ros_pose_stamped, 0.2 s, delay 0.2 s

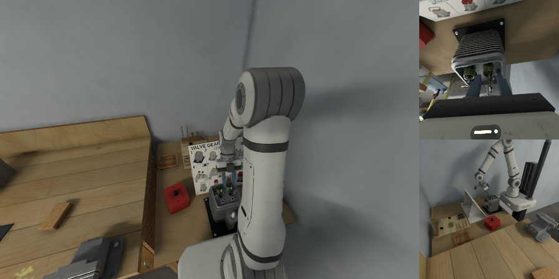R 356 -39 199, -47 3 -88, -5 -100 -1, 34. Base. Camera 7 132 785, 75 -16 -64, -21 -98 0
pose: {position: {x: 0.3560, y: -0.0386, z: 0.1986}, orientation: {x: -0.970, y: 0.026, z: 0.241, w: 0.010}}
gripper: {position: 0.0343}
base: {forward: 0.0000, left: 0.0000, turn_left: 0.000}

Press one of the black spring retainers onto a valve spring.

pose: {position: {x: 0.4141, y: -0.0377, z: 0.2682}, orientation: {x: -0.977, y: -0.071, z: 0.200, w: 0.024}}
gripper: {position: 0.0373}
